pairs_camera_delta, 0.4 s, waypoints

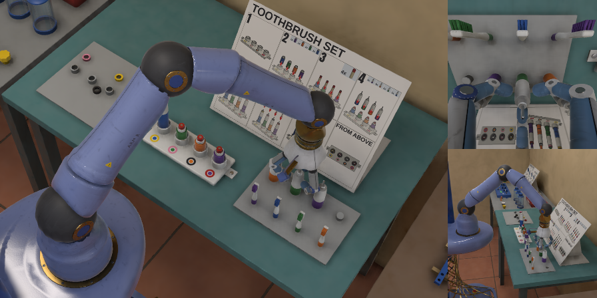R 170 65 1510, -4 57 82, -41 -76 50, 35, tips 0 -25 132, 22 13 133, -22 13 133. Base. Camera 2186, 4 -57 -82

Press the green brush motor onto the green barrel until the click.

position x=-2 y=+10 z=+15 rotation rx=+0.1 ry=+0.2 rz=-0.1 grip=-15 thumb thumb_x=+0 thumb_y=+5 thumb_z=+0 index index_x=-8 index_y=-4 index_z=+0 middle middle_x=+8 middle_y=-4 middle_z=-1 | base forward=+0 left=+0 turn_left=+0.0
